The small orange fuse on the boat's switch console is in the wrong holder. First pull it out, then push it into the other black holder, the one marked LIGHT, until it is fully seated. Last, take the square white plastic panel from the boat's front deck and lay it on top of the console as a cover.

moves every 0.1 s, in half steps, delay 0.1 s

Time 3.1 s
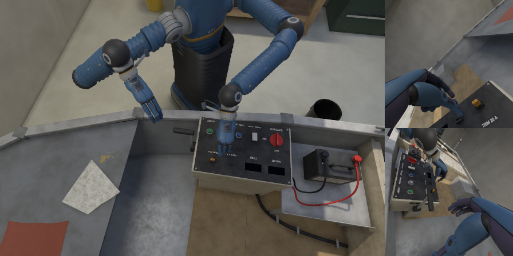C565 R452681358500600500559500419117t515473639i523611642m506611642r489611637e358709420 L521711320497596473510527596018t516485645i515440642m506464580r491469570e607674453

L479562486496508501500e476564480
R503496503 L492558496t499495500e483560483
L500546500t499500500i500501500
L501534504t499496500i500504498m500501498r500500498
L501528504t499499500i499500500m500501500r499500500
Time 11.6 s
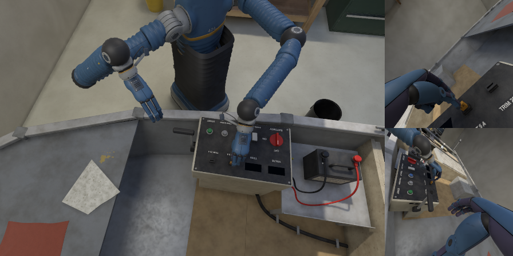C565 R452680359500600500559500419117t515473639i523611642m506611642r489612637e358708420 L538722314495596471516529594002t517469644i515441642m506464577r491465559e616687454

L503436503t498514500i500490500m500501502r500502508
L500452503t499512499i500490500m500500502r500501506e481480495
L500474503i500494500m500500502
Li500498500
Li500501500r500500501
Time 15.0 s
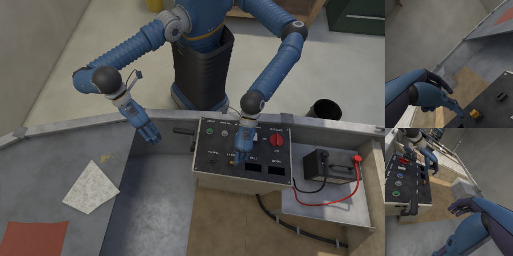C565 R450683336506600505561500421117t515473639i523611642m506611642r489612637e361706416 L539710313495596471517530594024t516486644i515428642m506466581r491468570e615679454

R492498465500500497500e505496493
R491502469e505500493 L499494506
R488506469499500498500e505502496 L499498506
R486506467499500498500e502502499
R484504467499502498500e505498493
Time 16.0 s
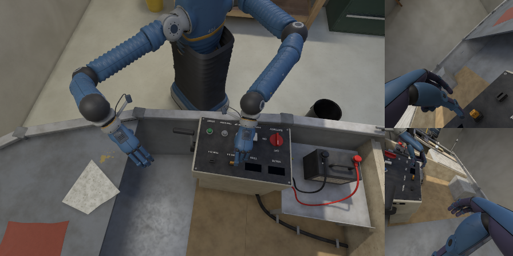C565 R444690316509599507561500421117t515473639i523611642m506611642r489612637e363703414 L539711313495596471517529594024t516486644i515428642m506466581r491468570e615681454

R472512466498504501500e502500493
R472510466e502502493
R471514467499504498500e503502495
R468512467499504498500e502502496
R464514468497504500500e502504496
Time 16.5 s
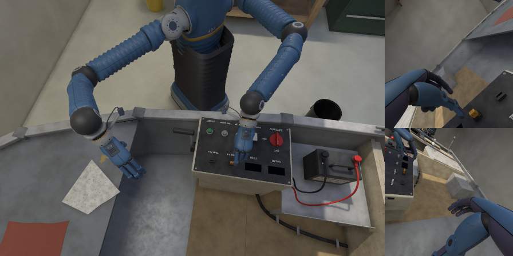C565 R435695305510599506558499419117t515473639i523611642m506611642r489612637e363701414 L539711314495596471517529594024t516486644i515428642m506466581r491468570e615681454

R464512468497506500500e505502496 Le487508490
R462514469e502504493
R461514470498504501500e502504493
R457516473498506501500e503502497
R456516474498506501500e502502499 Le487508490
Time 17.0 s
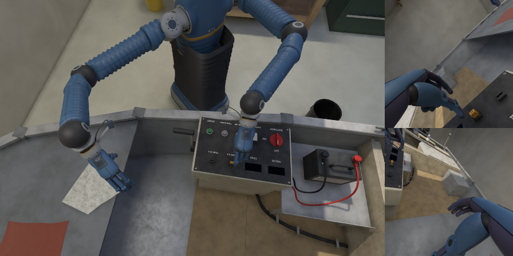C565 R425700296510599505555499416117t515473639i523611642m506611642r489612637e363700414 L539711314495596471517529594024t516486644i515428642m506466581r491468570e615680454

R453516474498506501500
R451516475498506501500
R451520478498506501500
R450518479497506503500
R448518480497506503500
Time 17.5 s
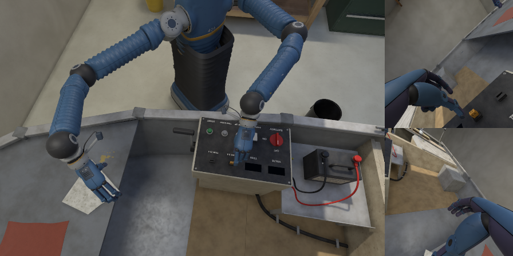C565 R413706289510599504550498414117t515473639i523611642m506611642r489612637e362699415 L539711314495596471517529594024t516486644i515428642m506466581r491468570e615680454

R449518482498506501500
R448520483498506501500
R446520484497508503500e503512495
R447520486497508503500
R450520489498506501500
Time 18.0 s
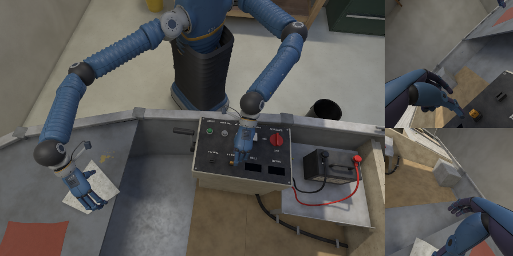C565 R399712283509600502545497411117t515473639i523611642m506611642r489612637e361698416 L539711314495596471517529594024t516486644i515428642m506466581r491468570e615681454

R448518490498506501500
R448520493497506503500e502508496
R448520493497506503500e502512493
R449520495500506503500e505514491
R452518495500506503500e505512491
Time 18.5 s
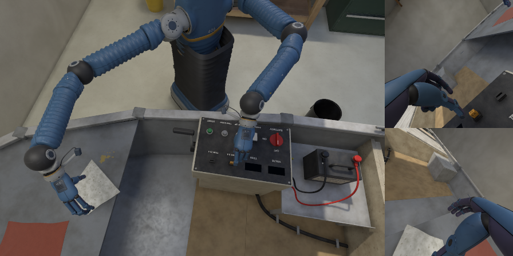C565 R384719279508600500540497408117t515473639i523611642m506611642r489612637e360698418 L539711314495596471517529594024t516486644i515428642m506466581r491468570e615682454

R452520498498506501500
R453520499497506503500
R453518499498506504500
R459518500500504503500e507520487
R460518501500504503500e512544483 Le481508489
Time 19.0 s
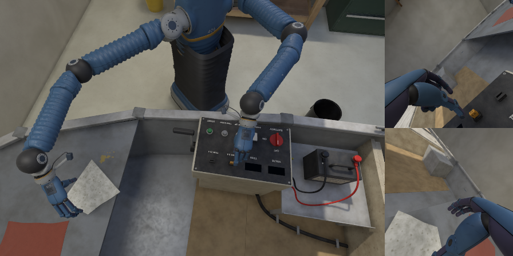C565 R371725277506600499535497406117t515473639i523611642m506611642r489612637e359696420 L539711314495596471517529594024t516486644i515428642m506466581r491468570e615681454

R462516500500504503500
R454518501498506504500
R444524501498508504500
R439528501
R436530500498508504500
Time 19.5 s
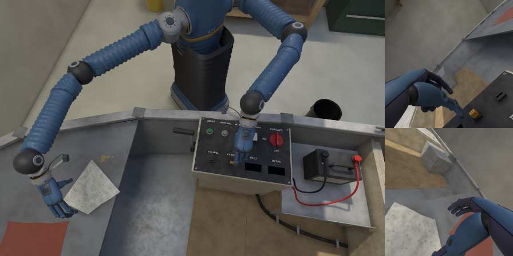C565 R365729277505600498533497406117t515473639i523611642m506611642r489612637e358699420 L539711314495596471517529594024t516486644i515428642m506466581r491468570e615681454

R442528501
R451520503500506503500
R470510504500504503500e508502488
R481506505500502503500e508502488
R481506505500502503500e508502488
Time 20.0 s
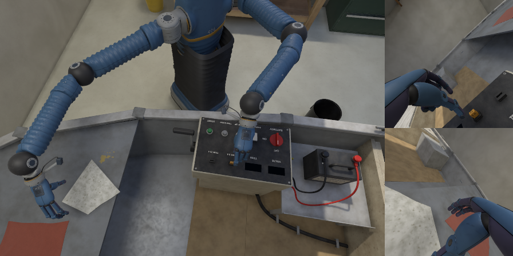C565 R353736276502600498528497404117t515473639i523611642m506611642r489612637e358701420 L539711314495596471517529594024t516486644i515428642m506466581r491468570e615681454

R483506504e509504485
R485504504500502500500e509504485
R488502504500502500500
R491500505e508502488
R495500504e509502485
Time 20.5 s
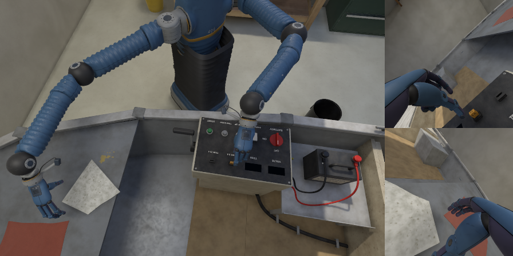C565 R348738277501600498527498404117t515473639i523611642m506611642r489612637e358702420 L539711314495596471517529594024t516486644i515428642m506466581r491468570e615682454

R495498504e509502485
Re510502487
Re510502487
Re510502487
Re510502487
Re510502487
Re510502487
Re510502487
R501494504e509502485
R502490506e508502488
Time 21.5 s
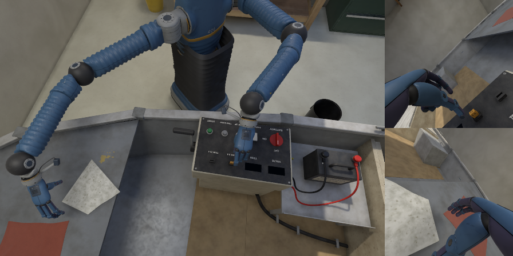C565 R347739277501600498527497404117t515473639i523611642m506611642r489612637e358702420 L539711314495596471517529594024t516486644i515428642m506466581r491468570e615681454

Re510502490
Re508502488
Re510502487
Re510502487
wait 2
R501508504498502501500
R501526504
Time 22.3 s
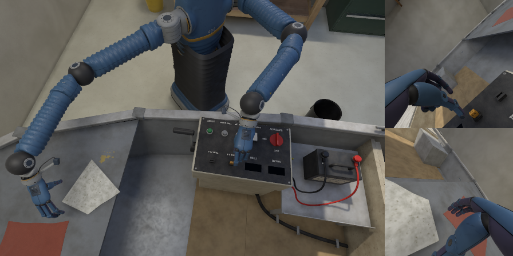C565 R347738277501600498527497404117t515473639i523611642m506611642r489612637e358702420 L539711314495596471517529594024t516486644i515428642m506466581r491468570e615681454

R502548506500502500500
R504562505500504500500
R505558506
R511544507
R522524511
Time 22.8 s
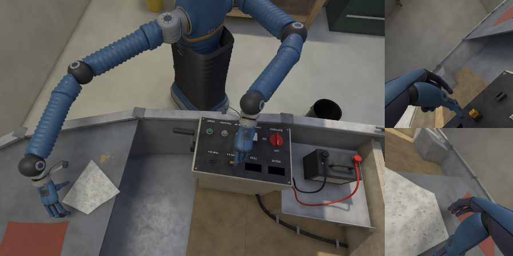C565 R347752277500600497524497403117t515473639i523611642m506611642r489612637e356703423 L539711314495596471517529594024t516486644i515428642m506466581r491468570e615682454

R531506513
R543496512500498500500
R550496508
R556496506500498500500
R555496504500498500500
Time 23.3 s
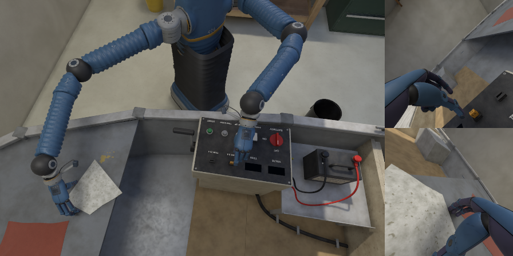C565 R356756279500600497525497403117t514473639i523611642m506611642r489612637e354702426 L539711314495596471517529594024t516486644i515428642m506466581r491468570e615681454

R548496505
R535494505500498500500t501501500
R515490503t502501500
R499482498
R494470499t501501501
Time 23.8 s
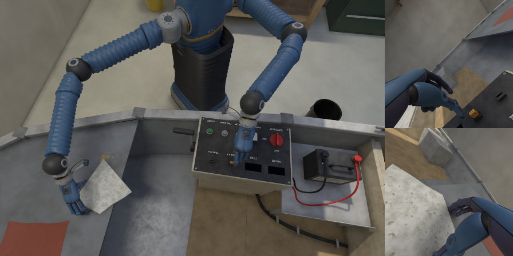C565 R366756280500600497526498404117t515472638i523611642m506611642r489612637e353702427 L539711314495596471517529594024t516486644i515428642m506466581r491468570e615682454

R500462503
R506466508t499499500
R509474508
R508484507
hold
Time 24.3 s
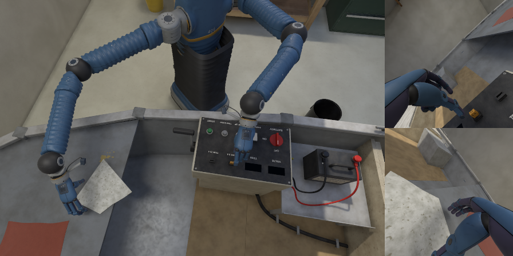C565 R367749280500600497526497404117t515473639i523611642m506611642r489612637e353702426 L539711314495596471517529594024t516486644i515428642m506466581r491468570e615681454

hold
hold
R510488502503496503500t500502501i500498500m500498500r500498500 L507484515
R518482503505490506500t500505502i500495500m500495500r500495500 L514472530
R530474502509484511500t500508503i500492500m500491500r500492500 L525456550
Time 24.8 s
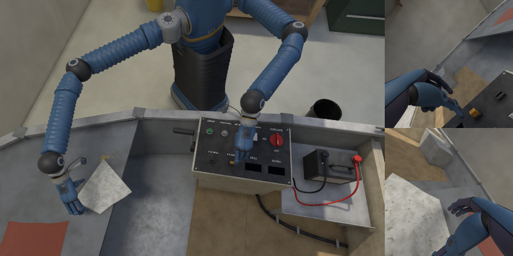C565 R368748280499600499529499404117t515473639i523610642m506610642r489611637e354702426 L540709315495596471517529594024t516486644i515428642m506466581r491468570e616681455

R537468504513482516500t500510502i500490500m500490500r500490500 L534448565500498500500
R545466502514478517500t500511501i500489500m500489500r500489500e525504467 L547448578e557470539
R544466503515476519500t499508502i500489500m500489500r500489500e539504450 L555456584503496500500e565472545
R547468504516476520500t500510500i500489500m500489500r500489500 L562470589503494500500e570484552
R551472503515476519500t500510500i500489500m500489500r500489500 L566484588503492500500e570488554
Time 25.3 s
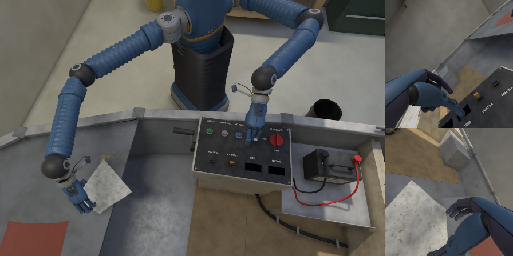C565 R378740281483598509545515412092t515487642i523594642m506594642r490594637e360702418 L551698334496596471515529595024t516486644i515428642m506466581r491468570e633674466

R554476503515476519500t500510500i500489500m500489500r500489500 L569488586504492499500
R555478504515478519500i500489500m500489500r500489500 L567486587506492501500
R558486505515478519500t500505499i500489500m500489500r500489500 L569492588506492501500e561496559
R563490505515476519500t500506498i500495500m500495500r500495500 L569490588503492500500e560492565
R569494506515476519500t500505500i500495500m500495500r500495500 L569488588503492500500e557498564
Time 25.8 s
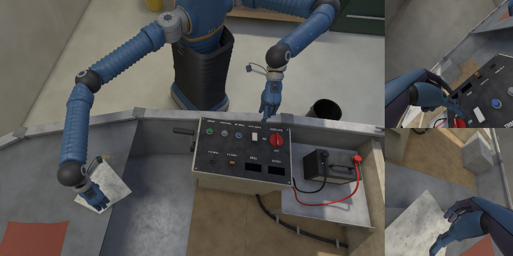C565 R391736282464592516559536427063t515498643i523576642m506577642r490577637e369702407 L569696357498596473507527596024t516486644i515428642m506466581r491468570e653671484

R569494506515476519500t500507501 L569486588506492501500e553498565
R569498506515476519500t500505501 L567490587506492501500e550498568
R569502506515476519500t500505501e550500457 L569492586504492499500e548504569
R570496508515476519500t500504500 L569486586504492499500e547502575
R569494509514478520500t500504500 L569488588503492500500e543502576
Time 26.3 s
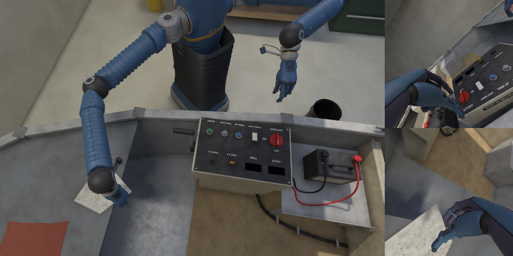C565 R411736283442580517565558450052t515507644i523573642m506573642r490574637e382701395 L590694382500597476499524597024t516486644i515428642m506466581r491468570e672670510

R570500510515478519500t500505501i500497500m500498500 L569490588503492500500e540502578
R570500508515476519500t500501500i501500500m500499500 L567488587506492501500e537504578
R566506506515476519500i500501500 L567488587506492501500e535506582
R560512508515476519500i500502500m500501500 L567488587504492499500e532506585
R550526508515478519500 L567490587504492499500e528506585
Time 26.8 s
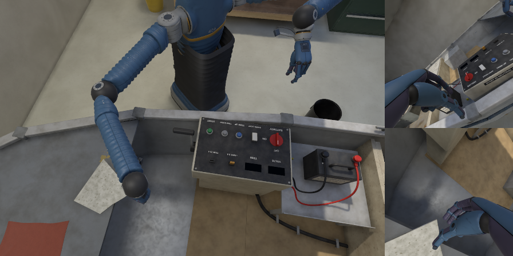C565 R426737284427567514562573471048t515509644i523573642m506572642r490574637e392700388 L606692403501598478492522597024t516486644i515428642m506466581r491468570e681670529

R542538507514478517500 L567488587503492500500e526510590
R526554507513478516500 L567490587503490500500e522514588
R512562506511480514500 L569490586503490500500e518514589
R503558503510486512500 L564488582504492499500e515514586
R503548503508488509500 L559490576504494499500e510512579
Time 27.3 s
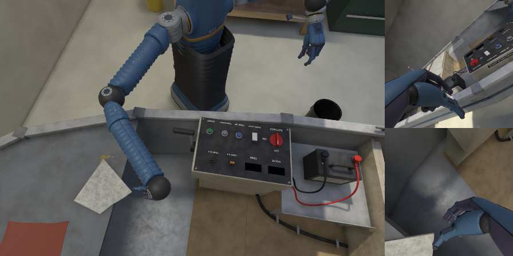C565 R433750285416554506553584492049t515509644i523573642m506573642r490574637e400703384 L625690426503598481484520597024t516486644i515428642m506466581r491468570e688673556

R503534503505492506500 L545492559503496500500
R501522504504494505500 L531494539503496500500
R501508502 L515496519
hold
hold
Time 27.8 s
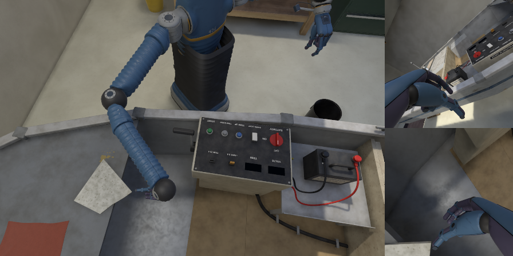C565 R434757285413550503550587499049t515509644i523573642m506573642r490574637e402706383 L634689437503598483481518597024t516486644i515428642m506466581r491468570e690675571

L501496504
R498494504t500502500i500498500m500498500r500498500 L501496504
R485492504t500505500i500495500m500495500r500495500
R473492504t500505500i500495500r500495500
R463494505t500505500i500495500m500495500r500495500
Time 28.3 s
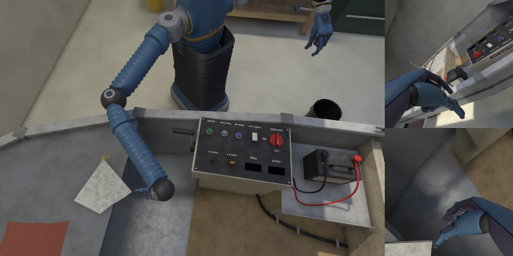C565 R431757285413550503550587498042t515513644i523570642m506570642r490571637e401706383 L634689437504598483481517597024t516486644i515428642m506466581r491468570e690675571

R458494505t500505500i500495500m500495500r500495500
R454494506t500505500i500495500m500495500r500495500
R455494505t500505500i500495500m500495500r500495500
R457494504t500505500i500495500m500495500r500495500
R457494504t500505500i500495500m500495500r500495500
